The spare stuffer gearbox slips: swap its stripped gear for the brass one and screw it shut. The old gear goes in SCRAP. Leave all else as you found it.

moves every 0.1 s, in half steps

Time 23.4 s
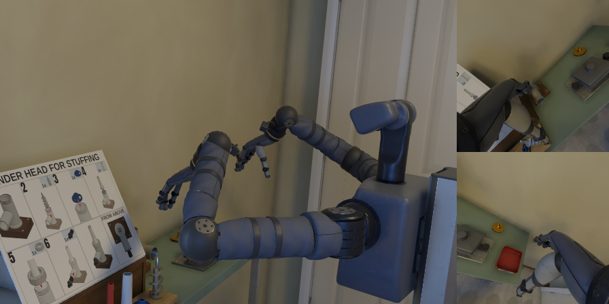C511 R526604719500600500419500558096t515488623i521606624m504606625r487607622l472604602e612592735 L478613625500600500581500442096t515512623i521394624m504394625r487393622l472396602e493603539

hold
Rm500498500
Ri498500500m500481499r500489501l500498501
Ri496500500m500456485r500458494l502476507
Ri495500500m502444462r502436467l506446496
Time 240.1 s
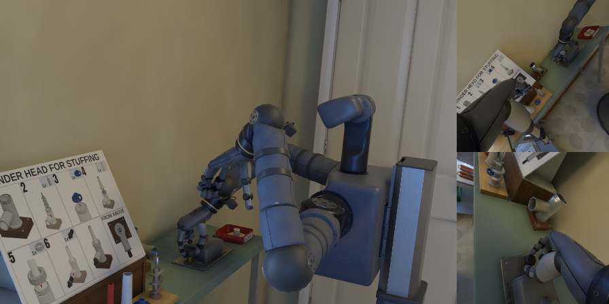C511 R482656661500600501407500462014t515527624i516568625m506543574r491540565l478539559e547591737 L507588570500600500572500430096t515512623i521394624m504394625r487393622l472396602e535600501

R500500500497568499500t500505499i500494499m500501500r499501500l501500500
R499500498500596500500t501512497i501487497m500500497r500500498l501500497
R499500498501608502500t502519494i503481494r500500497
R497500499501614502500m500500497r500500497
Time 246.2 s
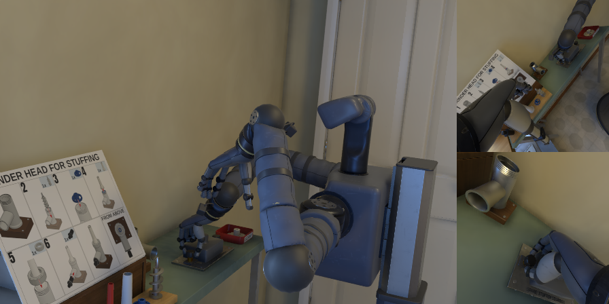C511 R482656661501600500409500541015t513526624i516566625m507544567r491540560l479540554e537591723 L507588570500600500571500430096t515512623i521394624m504394625r487393622l472396602e535600501

R500500500498388501500
R503500501498394501500
R503500501498408501500t501500500i499500500m500500507r500500506l500499505e538492545
R498500501498446501500t502508499i500494499m500500506
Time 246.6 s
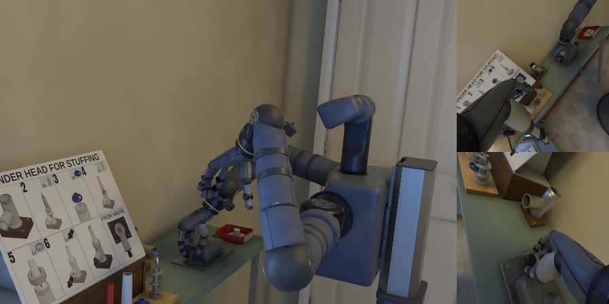C511 R482656661501600501406501467014t514526624i516567625m507544568r491540561l479540555e547591736 L507588570500600500572500430096t515512623i521394624m504394625r487393622l472396602e535600501

R498500501498492501500t502515496i501486496m500500502r499501502l500500501
R500502500498544501500t502517495i502485495m500500497r500500497l501501497e487512488
R500500500500582500500t502513497i502489497r500500497l501501497 Le498500501
R500500500500602500500t502514496i502487496m500500497r500500497l501501498
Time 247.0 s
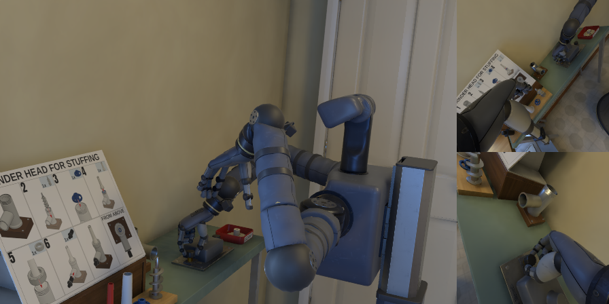C511 R482656661500600500401500490011t514529624i515565625m507544570r490540562l479540556e544591734 L507588570500600500571500430096t515512623i521394624m504394625r487393622l472396602e536599501

R497500499500610500500t502516496i502485496m500500497r500500497l500500498
R497500499500614500500t502518495i502483495m500500497l500500498
R498500501502614499500t503519494i503483494m500500497r500501497l500500498
R500500500502614499500m500500497r500501497l500501498
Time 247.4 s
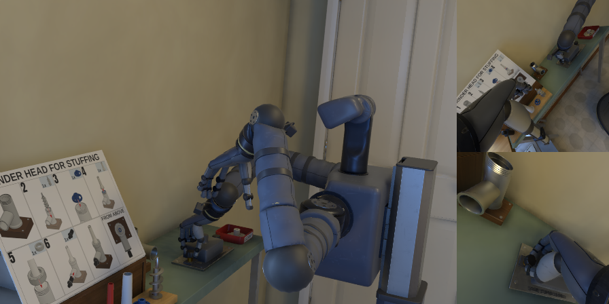C511 R482656661500600499424501565011t513529624i516564625m507544566r490541559l479540553e534592718 L507588570500600500572500430096t515512623i521394624m504394625r487393622l472396602e535600501

R500500500502612499500t503516495i502486495e464534415
R500500500502576499500t502507499i500494499m500500501r500499500l501500500 Le500500500
R500500500502528499500t500499500i499500500r500499502l500499501
R500500500502468499500t501498500i500502500
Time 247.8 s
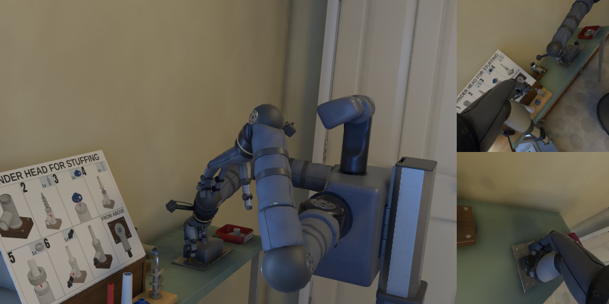C511 R482656661500600500468500595012t513528624i515565625m507544566r491540558l479541553e529597706 L507588570500600500571500430096t515512623i521394624m504394625r487393622l472396602e535600501

R500500500500418500500t501498500i500502500
R501500502500394500500
R501500502500388500500
R501500502499386498500
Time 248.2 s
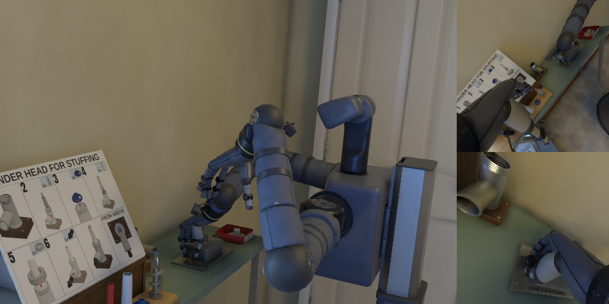C511 R482656661500600500415500553015t514526624i515567625m507544566r491540559l478540553e535592720 L507588570500600500571500430096t515512623i521394624m504394625r487393622l472396602e535600501

R502500499497386499500i500499500
R500498500498390501500
R501500502498396501500t500499500i499500500m500500502r500500502l500500502e545500558
R501500502498422501500t501501500m499500508r499500507l501499506e529488532
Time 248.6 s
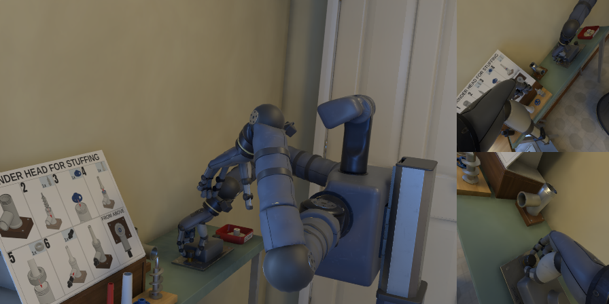C511 R482657661501600501403501475015t514526624i515567625m507544566r491540559l478540554e546592735 L507588570500600500572500430096t515512623i521394624m504394625r487393622l472396602e536600501

R498498501t502509498i501493498m499500506r499500505l501499505
R498500501498514501500t501516496i502485496m500500501r500501501l501500501e497506497
R500500500498560501500t501516496i502484496m500500497r500500497l501500497
R500500500500590500500t501513497i501489497r500500497
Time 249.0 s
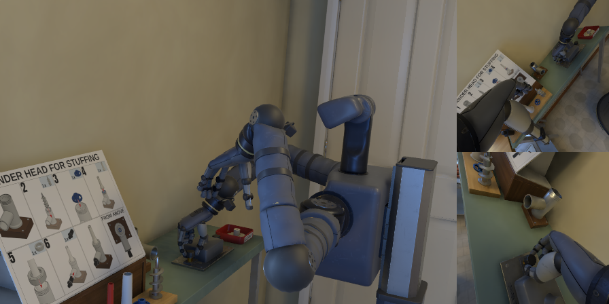C511 R482656661500600500402500479011t515529624i515565625m506543570r490541563l479539557e546591735 L507588570500600500572500430096t515512623i521394624m504394625r487393622l472396602e536599501

R498500501500606500500t502513496i502487496m500500497r500500497l500500498
R498500501500612500500t502516495i503485495m500500497r500500497l500500498
R498500501500614500500t502518495i503484495m500500497l500500498
R500500500502614499500t502518494m500500497r500501497l500501498
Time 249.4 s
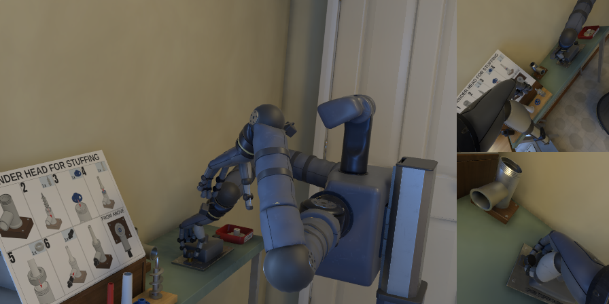C511 R482656661500600499417501555011t514529624i516564625m506543567r490540559l479539554e536591720 L507588570500600500572500430096t515512623i521394624m504394625r487393622l472396602e536599501

R499498498502614499500m500500497l500501498e458530411
R499498498502600499500t503519494m500501498
R500498500502558499500
Rt505518495m500501499r500501499l500501499
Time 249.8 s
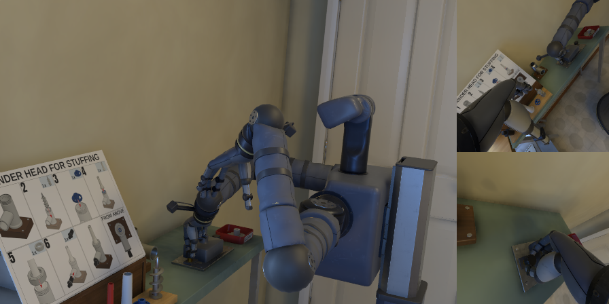C511 R482656661500600500469500595011t513529624i516565625m506544564r490541557l479540552e529597706 L507588570500600500571500430096t515512623i521394624m504394625r487393622l472396602e536599501

R500498500499504498500
hold
Rr499501499
hold
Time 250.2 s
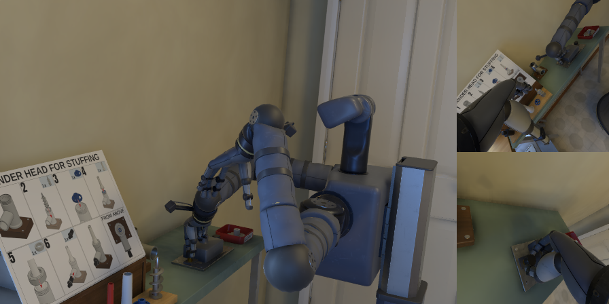C511 R482656661501600500470500595011t515529624i516565625m506545563r490543556l478541551e529597705 L507588570500600500571500430096t515512623i521394624m504394625r487393622l472396602e536599501

Rt504516495i502485495
Rt502507498i501493498
R498500501500496500500t500499500i500501500r501500500
R498500501500464500500t500498500i500502500
R498500501498420501500i500502500
R501500502498394501500
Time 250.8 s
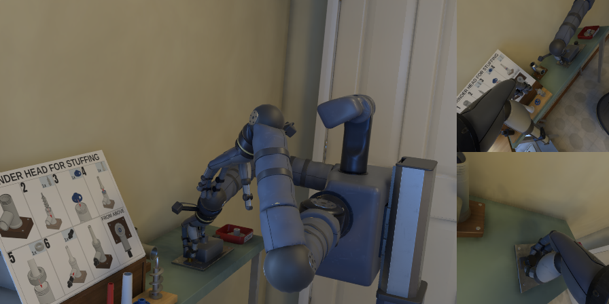C511 R481656661500600500453500588014t514527624i516567625m506545563r491542556l478541551e531594711 L507588570500600500571500430096t515512623i521394624m504394625r487393622l472396602e536599501

R503500503500388500500i500499500
R503500503500386500500
R503500501498386501500
R500500500498390501500
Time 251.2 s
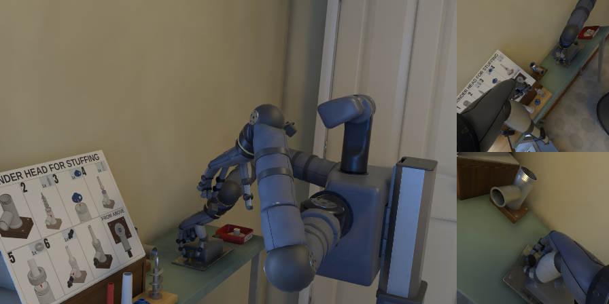C511 R482656661501600500403500525015t515526624i516566625m506545563r491542556l478541551e541591729 L507588570500600500571500430096t515512623i521394624m504394625r487393622l472396602e536599501

R500502500498396501500
R501500502498420501500t500499500i499502500m500499511r499498510l501498509e532486535
R501500502498460501500t501507499i500495499m500499510r499498509l501498508
R500500500498508501500t501514497i501487497m500500505r499499505l500499504e501504502
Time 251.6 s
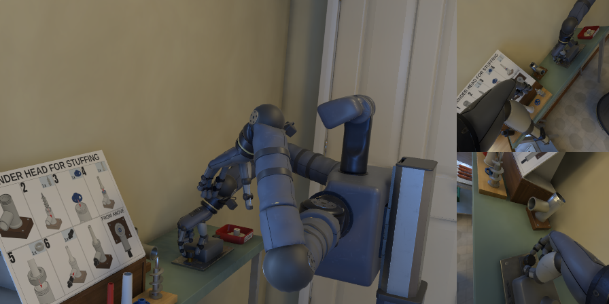C511 R482656661500600501408500460014t516527624i516567625m507543571r490540563l479539558e547590737 L507588570500600500572500430096t515512623i521394624m504394625r487393622l472396602e535600501

R500502500499556498500t501519494i502481494m500500497r500500497l500500498e483510483
R500502500499588498500t501512497i501489497m500500497r500500497
R499500498500604500500t502513496i502487496m500500497r500500497l501501498
R497500499501612502500t502515496i503485496m500500497r500500497l501501498
